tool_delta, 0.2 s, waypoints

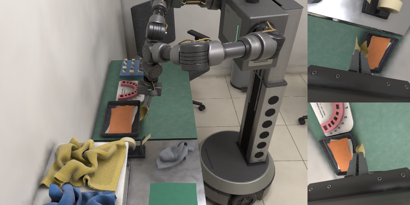R -73 903 1302, -16 99 0, 99 16 -1, 3. L -73 903 1108, -16 99 1, -99 -16 1, 2. Base. Camera 1096, -3 63 78, 100 5 0

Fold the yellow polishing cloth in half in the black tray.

R500477503506500500497 L500523502494500500498 B500500500
